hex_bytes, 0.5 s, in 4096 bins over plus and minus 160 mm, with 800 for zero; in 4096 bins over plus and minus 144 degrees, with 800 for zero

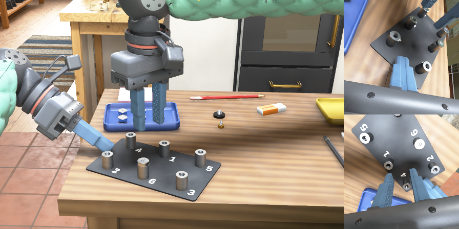R -35 327 662, 0 100 0, -75 0 -66, 29. L -112 388 679, 80 58 -15, 2 -28 -96, 0. Camera 1227, 1 43 90, 100 -1 0

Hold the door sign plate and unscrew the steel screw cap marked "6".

9DB9CF93A802800AE8BB57FF8017FF800800800FFF
